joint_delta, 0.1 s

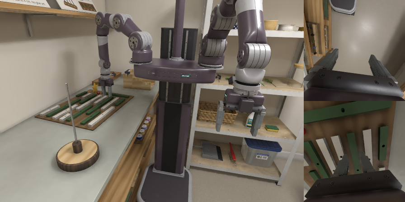R joints 115 54 18 108 -83 0 -26, -79 -484 63, 0 0 -100, 11 99 0, 38. L joints 7 40 8 92 0 39 -8, 498 246 240, 0 0 -100, 0 100 0, 94. Torso joints 877. Base. Camera 1018 85 531, -90 -19 -39, -22 98 2

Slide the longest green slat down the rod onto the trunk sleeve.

R514519469508496506491500 L500500500500499500501500
